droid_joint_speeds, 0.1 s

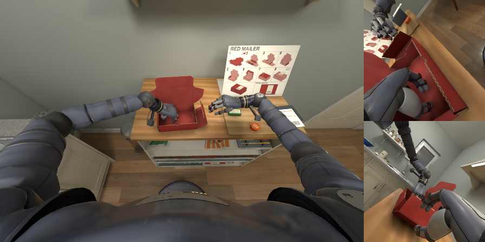R joints 35 39 -38 66 132 -80 -99, 519 -175 969, 2 68 -73, -6 73 68, 39, tips 15 20 125, 24 74 125, 6 74 125, -10 40 66, -21 39 59. L joints 61 37 -85 94 74 -48 -33, 510 75 899, 17 12 -98, -9 99 11, 24, tips 15 -26 125, 23 -64 123, 6 -68 125, -10 -40 66, -22 -39 60. Torso joints 797. Base. Head 0 57. Camera 116 1 1495, 54 0 -84, 0 -100 0

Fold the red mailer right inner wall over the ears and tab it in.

[-0.10, -0.18, 0.00, 0.06, -0.07, 0.18, -0.05, 0.58, 0.000, 0.000, 0.000, 0.000, 0.000, 0.000, 0.000, 0.000, 0.000, 0.000, 0.000, 0.000, 0.000, 0.000, 0.000, 0.00, 0.01, 0.00, 0.01, 0.00, 0.00, 0.00, 0.57, 0.000, 0.000, 0.000, 0.000, 0.000, 0.000, 0.000, 0.000, 0.000, 0.000, 0.000, 0.000, 0.000, 0.000, 0.000, -0.001, 0.000, 0.000, 0.00, 0.00, 0.00]
